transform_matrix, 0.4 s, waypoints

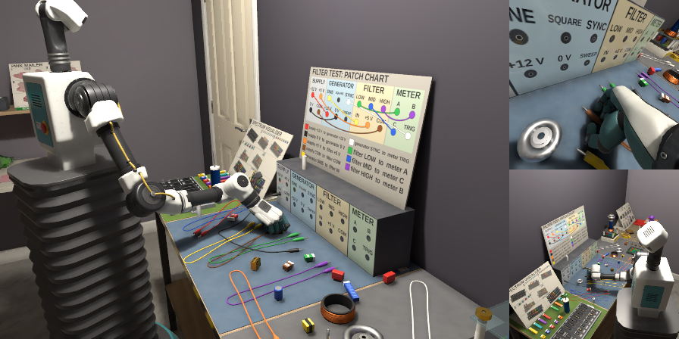R 425 -527 -3, 30 5 -95, 19 -98 1, 14, tips 17 26 106, 17 67 107, 5 43 74, -10 40 66, -21 39 59. Base. Camera -494 -1337 637, 68 67 -32, 69 -72 -3
matrix: 0.934 0.189 0.304 0.425 0.183 -0.982 0.048 -0.527 0.308 0.010 -0.951 -0.003; gripper: 0.014; thumb: 0.017 0.026 0.106; index: 0.017 0.067 0.107; middle: 0.005 0.043 0.074; ring: -0.010 0.040 0.066; little: -0.021 0.039 0.059
base: 0.000 0.000 0.000

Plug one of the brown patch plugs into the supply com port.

matrix: 0.934 0.189 0.302 0.425 0.180 -0.982 0.058 -0.527 0.307 0.000 -0.952 -0.007; gripper: 0.007; thumb: 0.017 0.031 0.106; index: 0.017 0.063 0.108; middle: 0.005 0.043 0.075; ring: -0.010 0.040 0.067
base: 0.000 0.001 0.000
